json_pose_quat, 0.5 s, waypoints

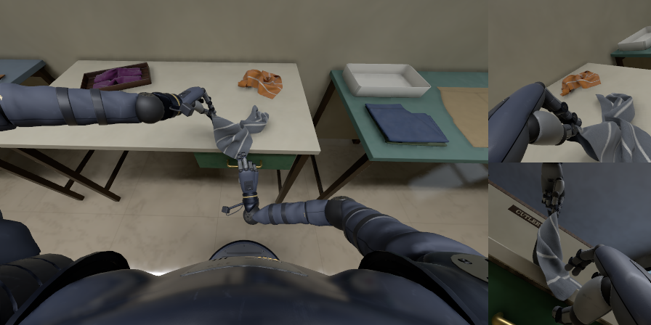R 499 11 820, 97 13 -20, 20 3 98, 58, tips 15 10 125, 24 84 126, 7 83 125, -10 40 66, -21 39 60. L 589 117 1013, 28 -40 -87, -87 29 -41, 0, tips 14 -41 125, 24 -47 125, 7 -49 126, -10 -43 56, -22 -42 51. Base. Head 0 57. Camera 120 0 1404, 54 0 -84, 0 -100 0
{"right": {"position": [0.499, 0.011, 0.820], "rotation": [0.417, 0.511, 0.584, 0.474], "gripper": 0.058, "thumb": [0.015, 0.010, 0.125], "index": [0.024, 0.084, 0.126], "middle": [0.007, 0.083, 0.125], "ring": [-0.010, 0.040, 0.066], "little": [-0.021, 0.039, 0.060]}, "left": {"position": [0.589, 0.117, 1.013], "rotation": [0.005, -0.541, 0.803, -0.251], "gripper": 0.000, "thumb": [0.014, -0.041, 0.125], "index": [0.024, -0.047, 0.125], "middle": [0.007, -0.049, 0.126], "ring": [-0.010, -0.043, 0.056], "little": [-0.022, -0.042, 0.051]}, "base": [0.000, 0.000, 0.000], "head": [0.000, 1.001]}

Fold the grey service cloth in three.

{"right": {"position": [0.518, 0.011, 0.820], "rotation": [0.416, 0.511, 0.585, 0.473], "gripper": 0.059, "thumb": [0.014, 0.010, 0.124], "middle": [0.006, 0.084, 0.125]}, "left": {"thumb": [0.018, -0.073, 0.110], "index": [0.019, -0.034, 0.119], "middle": [0.004, -0.034, 0.117], "little": [-0.021, -0.042, 0.051]}}
